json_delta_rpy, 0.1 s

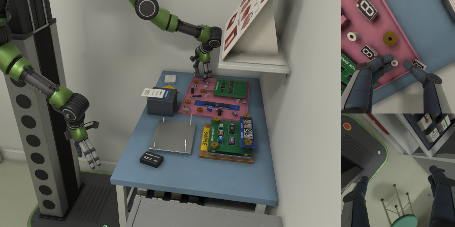R 146 -204 723, 26 -13 -96, 70 -65 28, 126, tips 0 -75 146, 12 74 147, -12 74 147. L 531 415 825, 0 0 -100, -71 70 0, 21, tips 0 19 145, 12 -19 147, -12 -18 146. Base. Camera 598 -1119 1503, -12 85 -51, 99 15 2

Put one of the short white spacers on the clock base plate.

{"left": {"position": {"x": 0.2, "y": 0.0, "z": -1.3}, "grip": 0.16}}
